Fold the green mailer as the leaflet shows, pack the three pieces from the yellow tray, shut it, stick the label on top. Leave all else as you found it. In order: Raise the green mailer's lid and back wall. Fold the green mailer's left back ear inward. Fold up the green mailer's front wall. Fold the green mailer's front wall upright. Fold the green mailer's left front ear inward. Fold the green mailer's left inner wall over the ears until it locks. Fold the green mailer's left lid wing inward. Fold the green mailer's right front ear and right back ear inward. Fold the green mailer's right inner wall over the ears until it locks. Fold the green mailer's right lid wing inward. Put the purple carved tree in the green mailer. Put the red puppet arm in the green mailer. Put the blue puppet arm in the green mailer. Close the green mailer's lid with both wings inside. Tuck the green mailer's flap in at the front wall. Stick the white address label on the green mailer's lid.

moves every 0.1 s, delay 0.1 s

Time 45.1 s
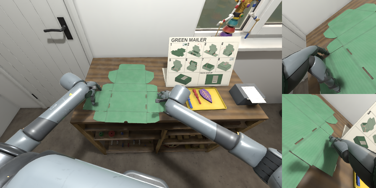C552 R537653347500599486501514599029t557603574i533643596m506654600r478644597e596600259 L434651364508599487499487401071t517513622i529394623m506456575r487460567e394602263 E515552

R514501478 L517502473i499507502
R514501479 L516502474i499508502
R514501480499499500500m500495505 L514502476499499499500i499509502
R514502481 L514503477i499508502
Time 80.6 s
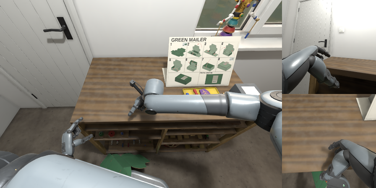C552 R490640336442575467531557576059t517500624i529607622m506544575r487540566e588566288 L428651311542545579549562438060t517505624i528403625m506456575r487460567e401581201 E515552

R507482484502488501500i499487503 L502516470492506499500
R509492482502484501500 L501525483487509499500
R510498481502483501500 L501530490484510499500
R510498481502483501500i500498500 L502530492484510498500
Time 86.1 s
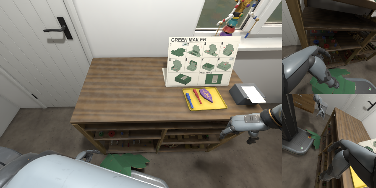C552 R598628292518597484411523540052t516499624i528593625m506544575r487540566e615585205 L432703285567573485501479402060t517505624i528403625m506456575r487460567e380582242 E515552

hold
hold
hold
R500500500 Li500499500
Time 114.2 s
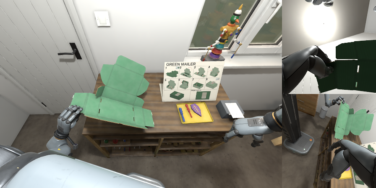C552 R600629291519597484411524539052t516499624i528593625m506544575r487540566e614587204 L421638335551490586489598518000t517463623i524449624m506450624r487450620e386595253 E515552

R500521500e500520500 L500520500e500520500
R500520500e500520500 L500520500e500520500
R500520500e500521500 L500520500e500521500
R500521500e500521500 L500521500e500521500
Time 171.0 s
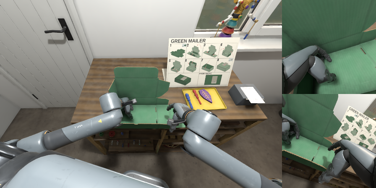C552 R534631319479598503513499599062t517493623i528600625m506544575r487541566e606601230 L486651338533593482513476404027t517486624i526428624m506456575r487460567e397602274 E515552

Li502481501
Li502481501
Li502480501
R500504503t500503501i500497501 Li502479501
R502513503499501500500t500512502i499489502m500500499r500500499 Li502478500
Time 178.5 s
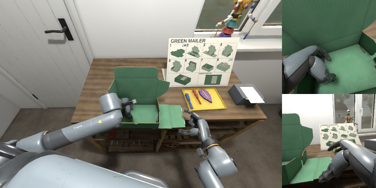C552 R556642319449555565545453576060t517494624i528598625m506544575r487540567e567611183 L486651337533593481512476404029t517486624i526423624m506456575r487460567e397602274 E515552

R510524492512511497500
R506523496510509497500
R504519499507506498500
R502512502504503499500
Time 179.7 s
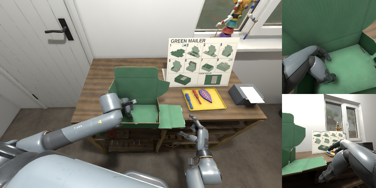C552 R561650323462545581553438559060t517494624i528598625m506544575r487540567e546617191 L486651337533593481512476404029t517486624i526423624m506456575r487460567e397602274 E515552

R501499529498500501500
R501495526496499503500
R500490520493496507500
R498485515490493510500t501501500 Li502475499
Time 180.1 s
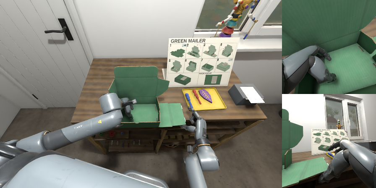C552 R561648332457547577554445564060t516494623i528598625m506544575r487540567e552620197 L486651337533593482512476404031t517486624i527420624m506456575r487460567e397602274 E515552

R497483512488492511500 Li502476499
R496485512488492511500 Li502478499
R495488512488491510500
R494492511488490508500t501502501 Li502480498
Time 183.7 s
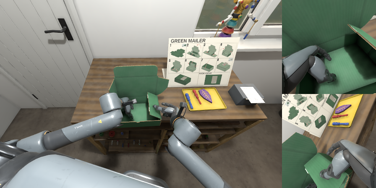C552 R524636337431532565569558544038t519505623i526577625m506544575r487540567e582618217 L486651338533593482512477403031t517486624i526421625m506456575r487460567e397602274 E515552

R500518498t497508500e482506485
Rt496509500
Rt496510500
Rt497509500 Li501488500
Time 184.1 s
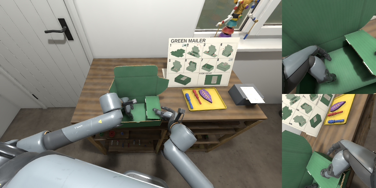C552 R524639336433530567569559542032t517511624i526577625m506544575r487540567e577619214 L486651338533593482512477403030t517486624i526422626m506456575r487460567e397602274 E515552

Rt497508500
Rt498508500 L499514497t500502500i501486500
L500506500494498502500
Rt499507499 L502495503496496501500i501487500e504500509
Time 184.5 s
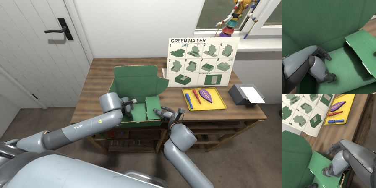C552 R524639336432531567569559543029t515514624i526577625m506544575r487541567e578619213 L486650337533593481514475404033t516487624i527419626m506456575r487460567e397602274 E515552

R499504502t500507499r500499500 L504482505499496500500
L506471504505497499500i500499499
Rt500506499 L506468500512499500500i499509500
L510470499515500500500i499510500
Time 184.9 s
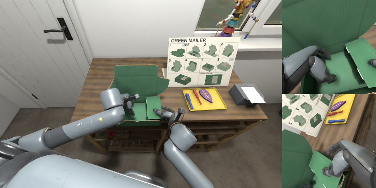C552 R524639336432531567569559542028t516515624i526577625m506544575r487540567e578619212 L488641338534593487518480404038t516488624i527410625m506456575r487460567e398602275 E515552

Rt500506499 L518475499514500499500i499508500
L527483501510500498500
L534493502504500498500e524513516
L533499503501500498500e525512517
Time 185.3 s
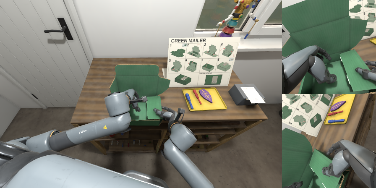C552 R524640336432531567569559543027t517516623i526577625m506544575r487540567e578619213 L498632339536593504518497402033t516488624i527420625m506456575r487460567e402605276 E515552

L526501502500500498500
L516501501
hold
hold
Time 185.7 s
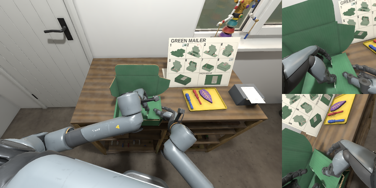C552 R524640336432531567569559542028t517516623i526577625m506544575r487540567e577619213 L507632339537593504518497402033t516488624i527420625m506456575r487460567e411609282 E515552

Rt499505499
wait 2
Rt499505500
Rr500500501 L500500498
hold
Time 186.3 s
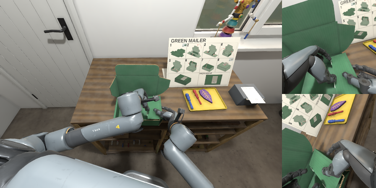C552 R524640336432531567569559542028t517516623i526577625m506544575r487540566e577619213 L507632339537593504518497402033t516488624i527420625m506456575r487460567e411609281 E515552

hold
Rt499504500r500501500 L501500500
hold
Rt499503499i500501500 Lt500502500i500498500
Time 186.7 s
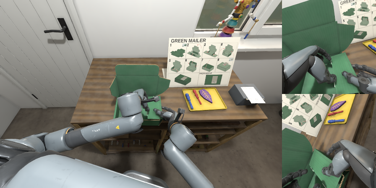C552 R524640336432531567569559542028t517516624i526577625m506544575r487540567e578619213 L507632338537593504518497402033t516488624i527420625m506456575r487460567e411609281 E515552

R500504503500495501500t499502499i500502500 L500503502500502500500
R500505507501489503500r500499500 L501507505500506500500
R501504509501484505500t499501500 L502512506500506500500
R501503509501482506500e541481523 L502515505500504500500
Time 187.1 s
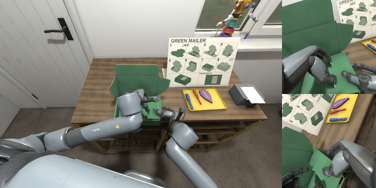C552 R524640337425527560562561550030t517515623i526578625m506544575r487540567e585617217 L508634340538593502512497401036t516490624i527418625m506456575r487460567e410609282 E515552

R503501507498482506500e545473529 L503517502
R505499505494483505500t499502500e546466534 L504518501500501500500
R505498504493485504500t500501500i500501501e541463535 L504518500t501499500
R504497504493487504500t501498500 L503517500
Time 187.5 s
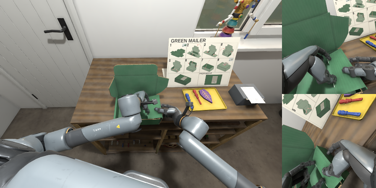C552 R524640339410522537542568560028t516516623i526578625m506544575r487540567e604603230 L509640341538593501510497400036t516490624i527418625m506456575r487460567e410609281 E515552

R504498503495490503500 L507518499
R503498502497493501500 L512518499
R502499501497494501500 L513516500
R501499500497495501500 L513516500e510504503
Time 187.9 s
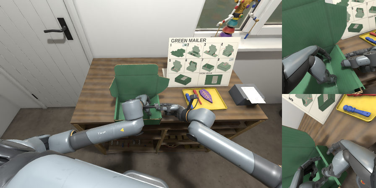C552 R525639339405521523531574560031t517514623i527580625m506544575r487540567e611593238 L513648340538593501510497401036t517489624i527418625m506456575r487460567e414612280 E515552

R500500501498494500500 L511509500
R499500502499493500500i500499499 L510500499
R497501502500492500500 L512495499
R494501501500491501500 L513492499i500500499
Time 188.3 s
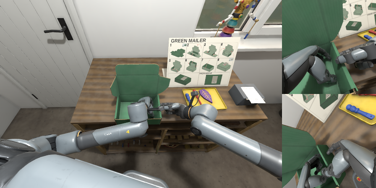C552 R527639340403522515526575561031t517514623i527580625m506544575r487540567e614586244 L516651340537593502511497401036t517489624i527417625m506456575r487460567e417613282 E515552

R492502501500492501500i500498500e501485520 L514492499t501495500i500506500m500500499r500500499
R491503500500493501500 L513493499t501488499i499512499m500500497r500500497
R493505499500496500500 L510495500t501486499i499515499
R493508498501500500500i500501501 L508497499t501493499i499510499m500500497r500500497
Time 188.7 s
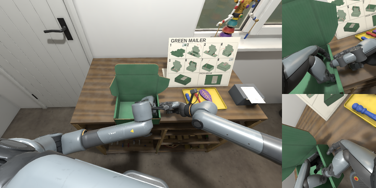C552 R526640340403522506521575563029t517514623i526576624m506544575r487540567e615581249 L520649340536593501512497401028t516482623i527420625m506456573r487460565e421614283 E515552

R492510498502502501500i500505502 L506499498t501501500i500505499m500500497r500500497
R492511497502501500500i501508502 L505500497t501505501i500501500m500500497r500500497
R492512497503500499500t498503500i501509502 L505501498t501507501i500501500m500500497r500500497
R493513498504500499500t496506500 L504502499t501507501i500499500m500500497r500499498
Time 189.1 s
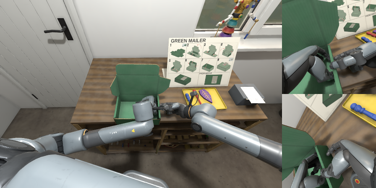C552 R526643341403522511523572565035t521508623i526576625m506544575r487540567e614586246 L520649341536593502512497401024t516479623i526422625m506456569r487460561e421614283 E515552

R493512498t494509500i501506501 Lt501507500m500500499r500499500
Rt494510500i500496500 Lm500500502r500500502
Rt495522499i499482497m500500498r500501498 L504501499t501506500i500499500m500500503
R493509497t496537495i497467491m500500497r500500497 Li500498500m500500503r500500502
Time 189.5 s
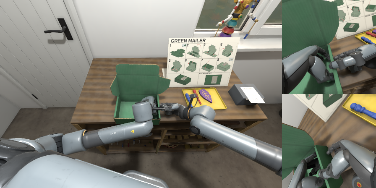C552 R526644341403521512523570567041t523505623i527580626m506544575r487540567e613587246 L520650341537593502511498401028t516483623i526421625m506456569r487459561e420614283 E515552

Rt498549489i497459484m500500497r500500497 Lm500500502r500500502
R492508497501500498500t499545490i498469487 L503500499m500500502
R494510500503502496500t497527496i500499500m500500501r500500501 L499500500t501505501i500498501m500500502r500501502
R500512503503504494500t494501500i503531511m500500503r500500503 L496500502500502499500t502507501i500499501m500500503r500501503
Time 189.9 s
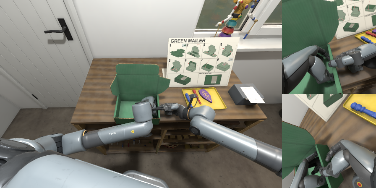C552 R525643341403521512523569569010t526516623i523542612m506544572r487540564e612589245 L520650341537593502511498401031t515484623i527418625m506456572r487459563e420614283 E515552

R502510503503504493500t493492501i503541513m500500503 L494501502i500498500m500500503r500500503
R500508501502504494500t492494500i504539507 L490500502499501500500t501505500
R499506499t490499500i502522501 L482498501498501500500t500502500e484492499
R500505498t489504500i500505500 L477496501495501501500e482489501
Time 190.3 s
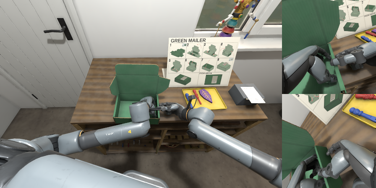C552 R526644341405526518531565569045t526503623i527585625m506544575r487540566e610595239 L516650340538593500509497400039t517491624i527416625m506456575r487460567e415612281 E515552

Rt489506500i500497500 L473496502489500503500e483488504
Rt488508500 L472497503486500504500e485487506
Rt487509500i500497500 L473497502486500504500e486487507
R501507498t486511499 L478500501488500503500
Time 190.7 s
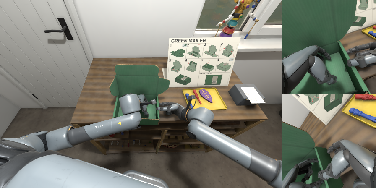C552 R526644341405526519532565569046t522502623i527585625m506544575r487540566e610595239 L504648340534593485509482402039t517492624i527416625m506456575r487459567e408606283 E515552

R501508497t485512499 L485507501493501502500
Rt485513499 L491513501497501501500
Rt485514499 L495516501
Rt485515499 L497516500
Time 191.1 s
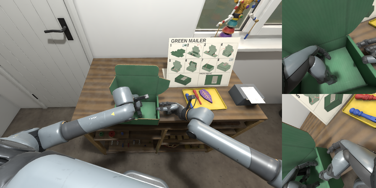C552 R526643342405526519532565569044t519503623i527584625m506544575r487540566e610594240 L499651341532592477508473404038t517492624i527417625m506456575r487459567e406605283 E515552

Rt486516499
R502512498t486515498
Rt486515498 L498514497496499502500i500495501
Rt486516498
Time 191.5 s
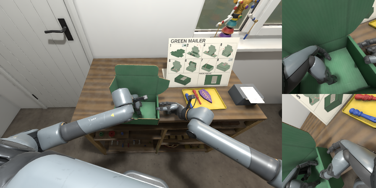C552 R526643342405525519531565569042t519505624i527584625m506544575r487540566e610595241 L499651342533592480508476403037t517492624i527419624m506456575r487459567e405605283 E515552

Li501494502
R502508498t486517498 Li501493502
R502499498 Li501493501
R504492499502498498500t488516498e507491499 Li501492500
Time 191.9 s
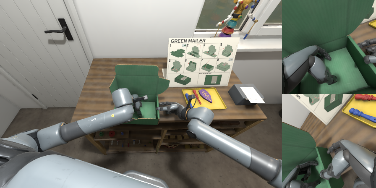C552 R526642342405526519531565569039t517508624i527584625m506544575r487540566e610594241 L499651342533592480508476403037t517492624i527419626m506456575r487459567e405605283 E515552

R507489499504495498500 Li501491500
R512488499506492499500t494508498 Li501490500
R513490500509488500500t497503499
R512492501509487500500t507491501 Li501489500
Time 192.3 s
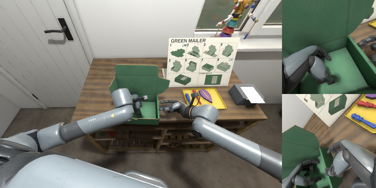C552 R529636340404526512526560576025t507522622i527584625m506544575r487540566e616583243 L498651342532593480508476403038t517492624i527419625m506456575r487459567e405605283 E515552

R512494503508489499500t510487502
R512496505506492498500e504483507 Li501489500
R512496504506492498500e498521483 Li501488500
R513493502508490500500e496528479
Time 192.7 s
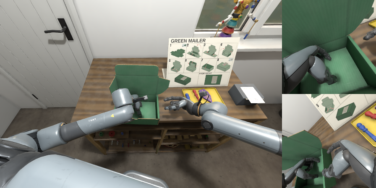C552 R534634340404528501515550585037t516510624i527584625m506544575r487540566e619576245 L499651342533592480508476403038t517492624i527419625m506456575r487459567e405605283 E515552

R517487507511490501500t501499500e496518487 Li501487499
R518480517513494502500 Li501487499
R517477526513498503500
R505477530509500502500 Li501487500
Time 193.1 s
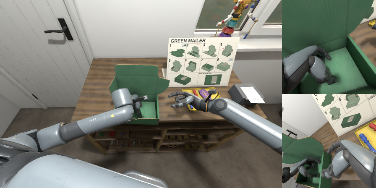C552 R542626344404527496505534594039t517509624i527584625m506544575r487540566e617583242 L498651342532592480508476403038t517492624i527418625m506456575r487459567e405605283 E515552

R491480527506501501500 Li501486500
R480488512
R475496493
R483501478 Li501485499
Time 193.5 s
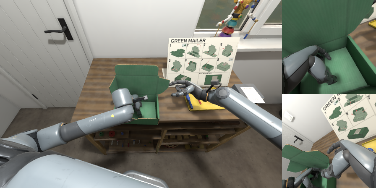C552 R538619352403525498505526596039t517509624i527584625m506544575r487540566e615583246 L498651342532592480508476403038t517492624i527418625m506456575r487459567e405605283 E515552

R492505470
R493510468e509491481 Li501484499
R487511472e506491490
R478504487e502494502
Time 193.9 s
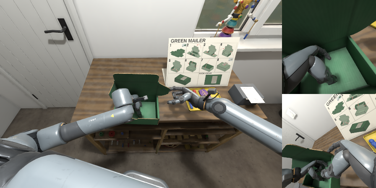C552 R532621338403525499506526596040t517508624i527587625m506544575r487540566e620578239 L498651342532592480508476403039t517492624i527417625m506456575r487459567e405605283 E515552

R472495503i500496500e494509509
R470491515i500496500e487523512 Li501484500
R472491522i500495500e483526516
R479494524e485518517 Li502484499
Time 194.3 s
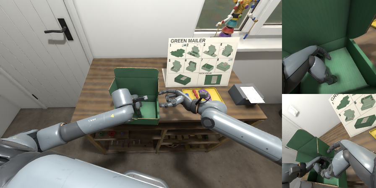C552 R521618339403525498505527596039t517508624i527584625m506544575r487540566e615584244 L498650342532593480508476403038t517492624i527417625m506456575r487459567e405605283 E515552

R487497520e489510515
R500501506e499500502 Li502483498
R512503493i500502500e509489491
R524504489e516476489
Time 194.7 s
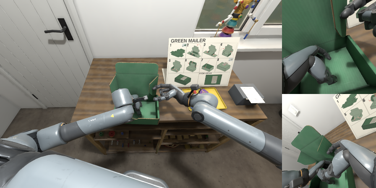C552 R519617343403525498505526596037t517509624i527581625m506544575r487540566e615584245 L499651341532592480508476403038t517492624i527417625m506456575r487459567e405605283 E515552

R531505492i500503500e517471491
R530504498i500503500
R522502501
R512501502
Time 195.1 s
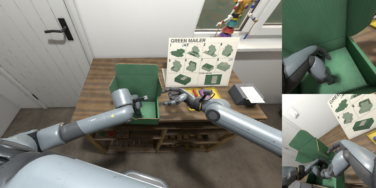C552 R531618339403525499506526596038t517509624i527584625m506544575r487540566e620576241 L498650341532592480508476403039t517492624i527416625m506456575r487459567e405605283 E515552

R504502503 Li502483499
hold
hold
hold
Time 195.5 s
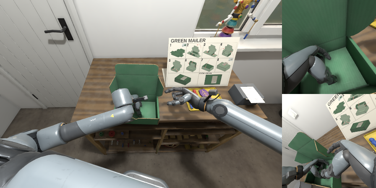C552 R533618339403525499505526596039t517509624i527584625m506544575r487540566e620576240 L499650341532592480508476403039t517492624i527417625m506456575r487459567e405605283 E515552

hold
Li502482498
R499501502
hold
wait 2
